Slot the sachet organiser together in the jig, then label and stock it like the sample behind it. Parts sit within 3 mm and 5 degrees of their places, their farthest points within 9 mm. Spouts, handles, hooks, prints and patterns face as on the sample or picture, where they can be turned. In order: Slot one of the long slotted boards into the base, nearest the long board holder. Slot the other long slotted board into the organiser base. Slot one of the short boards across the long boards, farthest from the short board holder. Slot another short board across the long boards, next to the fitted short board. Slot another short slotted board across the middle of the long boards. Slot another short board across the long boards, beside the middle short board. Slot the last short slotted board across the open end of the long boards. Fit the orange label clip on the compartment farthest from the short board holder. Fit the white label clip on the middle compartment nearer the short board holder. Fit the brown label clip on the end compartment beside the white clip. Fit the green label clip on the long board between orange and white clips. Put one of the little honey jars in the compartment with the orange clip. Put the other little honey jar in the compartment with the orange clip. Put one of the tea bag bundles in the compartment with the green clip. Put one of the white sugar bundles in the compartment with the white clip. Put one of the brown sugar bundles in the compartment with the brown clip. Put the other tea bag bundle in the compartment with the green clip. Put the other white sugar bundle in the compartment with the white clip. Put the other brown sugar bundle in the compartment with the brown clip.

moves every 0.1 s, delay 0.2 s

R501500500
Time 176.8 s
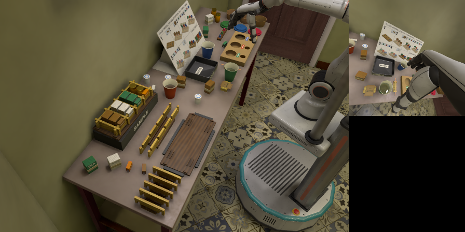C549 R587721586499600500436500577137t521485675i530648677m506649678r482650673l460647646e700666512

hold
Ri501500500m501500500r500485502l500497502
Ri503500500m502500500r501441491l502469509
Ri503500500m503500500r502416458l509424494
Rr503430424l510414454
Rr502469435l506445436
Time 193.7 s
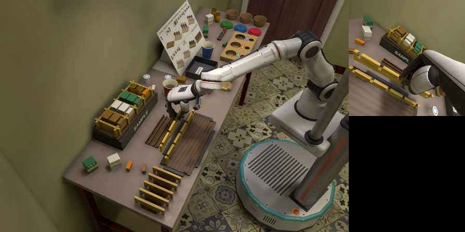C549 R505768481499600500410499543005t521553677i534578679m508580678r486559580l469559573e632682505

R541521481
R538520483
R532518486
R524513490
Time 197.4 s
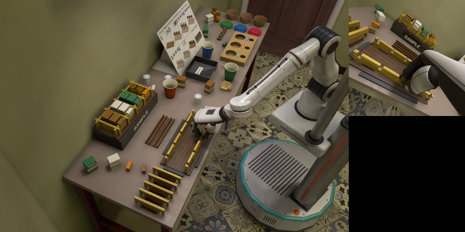C549 R532787468496600501411496546004t520553677i534578678m508579677r486561580l469559573e646675501

Rt500499500i500501500m500500499
Rt500499500m500501500
Rt500498500i500502500m500502500
Rt500498500i500502500m500502500
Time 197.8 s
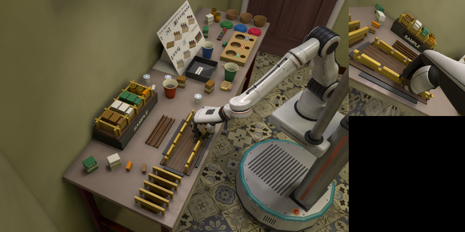C549 R532787467497600501411497546008t520551677i534579679m508580677r486561580l469559573e646675501

Rt500496500i500504500m499504500
hold
Rt501499500i500503500m500501500r500497504l501497504
Rm501500500r500497509l501496505
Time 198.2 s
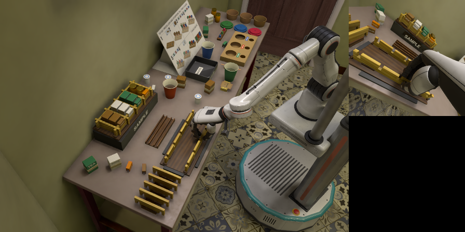C549 R532787468497600501411497546014t520548677i534582679m508584678r486561580l469559573e646675501

Rr500498506l501498507
Rr500499503l500499505
R501498500r500500503
R501492500l500500502
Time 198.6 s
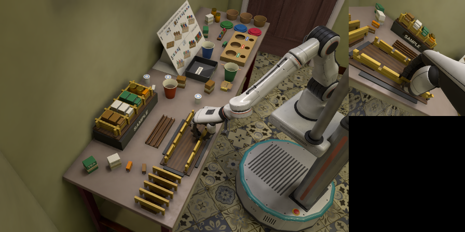C549 R532787468497600501411497546015t521548677i534584679m508584678r486558587l470556579e646675501

R501485500r500500503l501500503
R500479501r500500503
R500476501r500500503l501500503
R500482501499500498500r500500503
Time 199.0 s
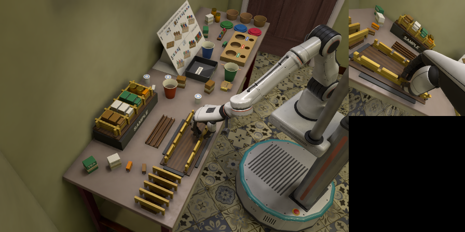C549 R532782467497600501411497546015t521548677i534584679m508584678r486558591l470555583e648674502

R500492500499500497500
R500499501499500497500
hold
hold
